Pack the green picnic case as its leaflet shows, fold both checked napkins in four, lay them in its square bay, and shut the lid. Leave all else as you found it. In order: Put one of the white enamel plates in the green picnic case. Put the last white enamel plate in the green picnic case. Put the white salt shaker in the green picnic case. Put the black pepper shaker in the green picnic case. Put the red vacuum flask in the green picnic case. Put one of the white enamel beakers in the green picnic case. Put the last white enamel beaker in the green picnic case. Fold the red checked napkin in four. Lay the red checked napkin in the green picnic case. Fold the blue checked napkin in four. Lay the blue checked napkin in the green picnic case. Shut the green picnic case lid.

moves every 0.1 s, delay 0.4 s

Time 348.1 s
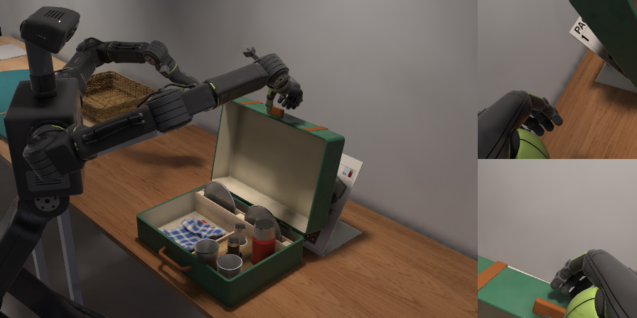C527 R529658633480590539572486568036t515521625i521572626m504572625r487572622l472574609e461631554 L461691705500600500402500480050t515486624i521421625m504420625r487420621l472418609e372654741

hold
hold
hold
R498499497
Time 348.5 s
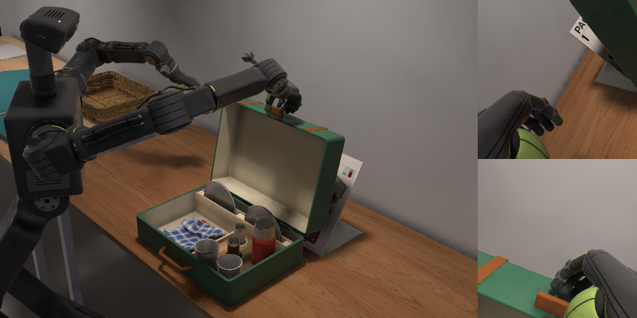C527 R529660633481590539573486567036t515521625i521572626m504572625r487572622l472574609e461631552 L461691705500600500402500480050t515486624i521421625m504420625r487420621l472418609e372654741

R498499496
hold
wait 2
Rt500507500i500493500m500495500r500495500l500495500
hold
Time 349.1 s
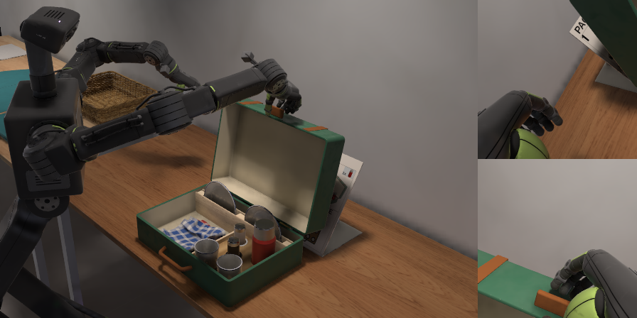C527 R529660632481590539573486567036t515521625i521572626m504572625r487572622l472574609e461631551 L461691705500600500402500480050t515486624i521421625m504420625r487420621l472418609e372654741

R499499499t500506500i500493500m500495500r500495500l500495500
Rt500505500i500493500m500495500r500495500l500495500
Rt500505500i500493500m500495500r500495500l500495500
Rt500505500i500492500m500495500r500495500l500495500
Rt500505500i500492499m500495500r500495500l500495500
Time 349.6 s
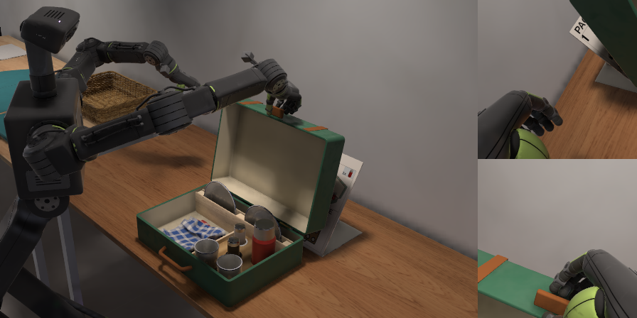C527 R529660632481590539573486567026t515526625i521567626m504569625r487569622l472571609e461631551 L461691705500600500402500480050t515486624i521421625m504420625r487420621l472418609e372654741

Rt500505500i500498499m500495500r500495500l500495500
Rt500505500m500494500r500495500l500495500
Rm500494500r500495500l500495500
Rt500500499m500494499r500495500l500495500
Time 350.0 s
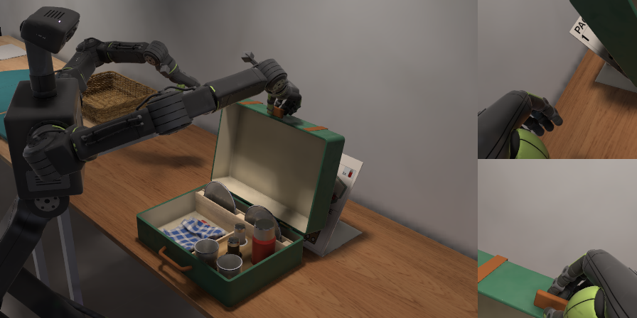C527 R529660632481590539573486567012t515533625i521559627m504562625r487562622l472564609e461631552 L461691705500600500402500480050t515486624i521421625m504420625r487420621l472418609e372654741

Rt500504499i500495499m500499499r500495500l501495500
Rt500509497i500493498m500498498r500498499
Rt501514496i500492497m500498498r501498499
R498498498m500497498r501498499l500499500
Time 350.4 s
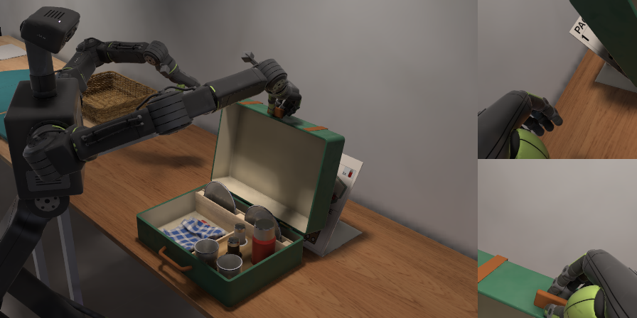C527 R529660632481590539573486567006t515537625i521559626m504556626r487556622l472557609e461631551 L461691705500600500402500480050t515486624i521421625m504420625r487420621l472418609e372654741

R499498499t501512496
Ri499492497
hold
hold
hold
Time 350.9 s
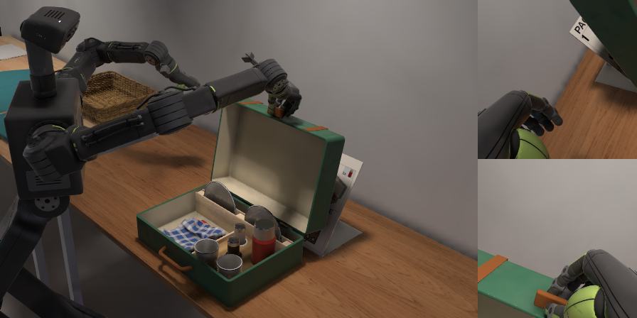C527 R529660632481590539572486568004t515538624i521558626m503556625r487555622l473553609e461631551 L461691705500600500402500480050t515486624i521421625m504420625r487420621l472418609e372654741

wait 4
R492496492504500497500e496492481
R484494484507500494500
R474493474510500492500
R468493468512500490500e479492438
R463495464514500488500e473495437
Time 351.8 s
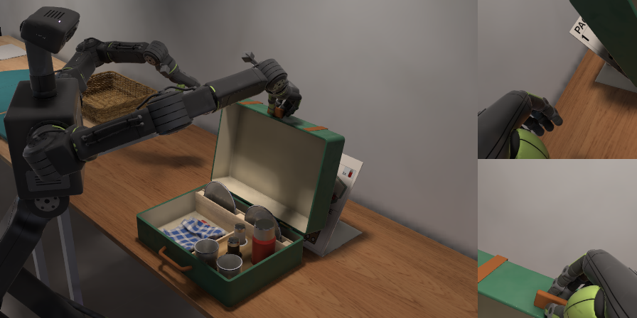C527 R529660632481590540572486568004t515538624i521558626m503556625r488554622l473553609e461631552 L461691705500600500402500480050t515486624i521421625m504420625r487420621l472418609e372654741

R460498461515500486500e470507434
R458503459516499486500e470526433
R458507459516499486500e470545436
R461509463514499487500e471555445
